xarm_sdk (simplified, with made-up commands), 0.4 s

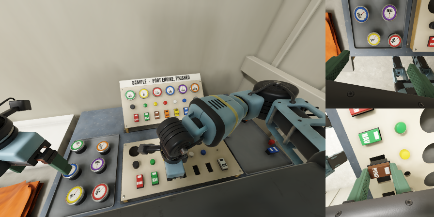R 272 -75 973, 1 1 -100, 100 -5 1, 39. L 286 250 1120, -1 0 -100, -24 -97 1, 110. Base. Head -11 44. Camera 115 -16 1431, 71 -14 -69, -20 -98 0
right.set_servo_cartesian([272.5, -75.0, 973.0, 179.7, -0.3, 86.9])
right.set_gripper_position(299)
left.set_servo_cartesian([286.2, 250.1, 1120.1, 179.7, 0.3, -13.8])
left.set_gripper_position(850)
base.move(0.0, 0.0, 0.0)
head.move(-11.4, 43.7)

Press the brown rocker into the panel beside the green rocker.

right.set_servo_cartesian([269.6, -72.1, 963.5, 179.7, -0.3, 90.4])
right.set_gripper_position(191)
left.set_servo_cartesian([286.3, 249.7, 1120.0, 179.7, 0.3, -13.8])
base.move(0.1, 0.0, 0.0)
head.move(-11.4, 43.6)
